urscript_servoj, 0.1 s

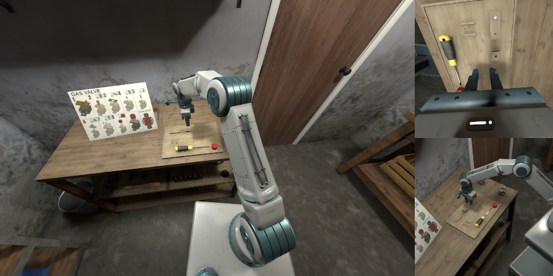R joints -23 44 13 75 -10 62 -64, 588 312 126, 0 -1 -100, 98 19 0, 26. Torso joints 524. Camera 1 156 691, 64 4 -77, 7 -100 0
servoj([-0.4054, 0.7684, 0.2209, 1.3140, -0.1818, 1.0837, -1.1121])
rq_move(195)
set_torso([0.524])

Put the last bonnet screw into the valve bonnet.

servoj([-0.4903, 0.8903, 0.2188, 1.1297, -0.1936, 1.1411, -1.0537])
